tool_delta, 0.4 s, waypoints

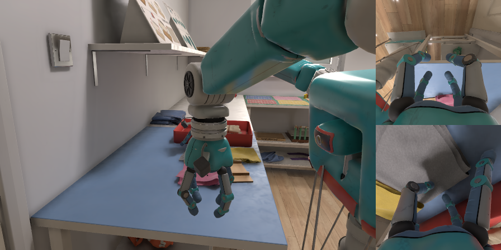R 65 347 1033, 6 100 -1, 18 0 98, 26, tips 0 -20 123, 90 0 114, 0 20 123, -92 0 112. L 36 251 421, 1 100 -1, -82 0 -57, 43, tips 0 29 123, 28 0 123, 0 -28 123, -28 0 123. Base. Camera 371, 0 24 97, 100 0 0

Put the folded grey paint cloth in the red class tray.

R501502509501499500499t500500500i504500496m500500500r496500496 L500500500500500500501t500501500i500500500m500499500r500500500 B500500500
